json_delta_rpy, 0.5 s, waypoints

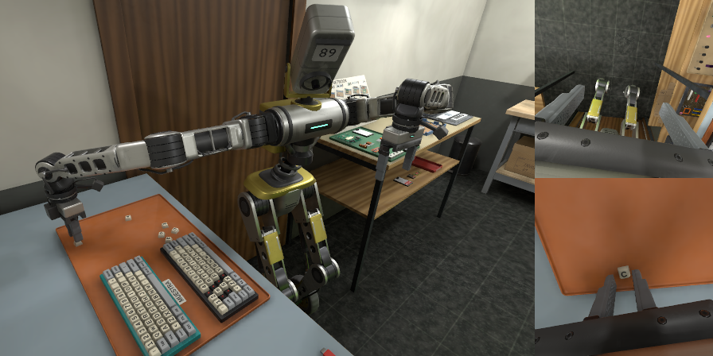R -48 -735 38, 0 0 -100, 97 25 0, 25. L 399 13 243, 0 0 -100, 0 -100 0, 110. Base. Camera 822 -720 619, -71 52 -47, 57 82 4

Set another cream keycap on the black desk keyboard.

{"right": {"position": {"x": 0.4, "y": 0.0, "z": -21.6}, "rotation": {"roll": -0.1, "pitch": 0.0, "yaw": 0.2}}, "left": {"position": {"x": 0.0, "y": -0.2, "z": 0.0}}, "base": {"forward": 0.2, "left": 0.0, "turn_left": 0.0}}
